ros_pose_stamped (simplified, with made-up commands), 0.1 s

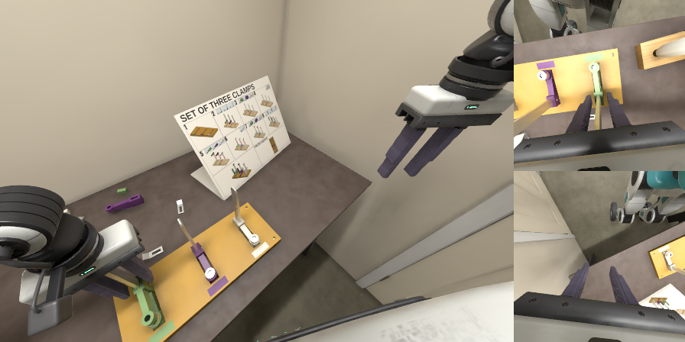R 339 -370 1068, 0 0 -100, 15 99 0, 50. L 293 210 904, -2 -1 -100, -44 90 0, 37. Base. Camera 149 -18 1336, 68 -15 -72, -22 -97 0
right_pose: {position: {x: 0.3389, y: -0.3701, z: 1.0680}, orientation: {x: 0.074, y: 0.997, z: 0.002, w: 0.002}}
right_gripper: {position: 0.0497}
left_pose: {position: {x: 0.2930, y: 0.2103, z: 0.9037}, orientation: {x: 0.227, y: -0.974, z: 0.002, w: 0.009}}
left_gripper: {position: 0.0366}
base: {forward: 0.0000, left: 0.0000, turn_left: 0.000}

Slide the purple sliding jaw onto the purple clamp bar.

right_pose: {position: {x: 0.3389, y: -0.3702, z: 1.0680}, orientation: {x: 0.074, y: 0.997, z: 0.002, w: 0.002}}
left_pose: {position: {x: 0.3065, y: 0.2155, z: 0.9242}, orientation: {x: 0.259, y: -0.966, z: 0.002, w: 0.008}}
left_gripper: {position: 0.0496}
base: {forward: -0.0003, left: 0.0001, turn_left: 0.000}
